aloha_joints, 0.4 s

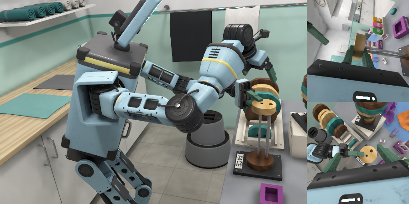R joints 110 35 -51 86 -100 93 7, 612 -182 377, 44 37 -82, 64 -77 0, 110. L joints 78 0 -51 74 73 -27 62, 616 -184 263, 41 -91 -5, -2 5 -100, 26. Torso joints 448. Base. Camera 340 -1202 765, -11 90 -42, 99 7 -10
[1.361, -0.001, -0.882, 1.300, 1.278, -0.476, 1.087, 0.24, 1.915, 0.605, -0.884, 1.497, -1.751, 1.629, 0.128, 1.00, 0.448, 0.000, 0.000, 0.000]

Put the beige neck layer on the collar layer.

[1.340, -0.001, -0.884, 1.290, 1.308, -0.458, 1.035, 0.01, 1.915, 0.605, -0.884, 1.497, -1.751, 1.629, 0.128, 1.00, 0.448, 0.000, 0.000, 0.000]
